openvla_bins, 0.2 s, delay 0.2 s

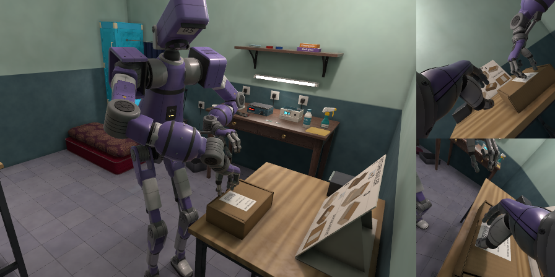R 65 189 964, -3 92 38, 66 -27 70, 45, tips 17 17 125, 24 76 126, 7 78 126, -10 40 66. L 110 61 1136, 36 89 -27, -43 42 80, 40, tips 15 -19 124, 23 -74 125, 7 -74 125, -10 -40 66. Base. Camera 1429, 5 -93 -38

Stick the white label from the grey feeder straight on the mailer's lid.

114 121 119 130 157 131 118 128 128 128 128 128 128 128 128 128 128 128 128 128 128 128 128 128 128 107 128 128 128 128 128 128 128 128 128 128 128 128 128 128 128
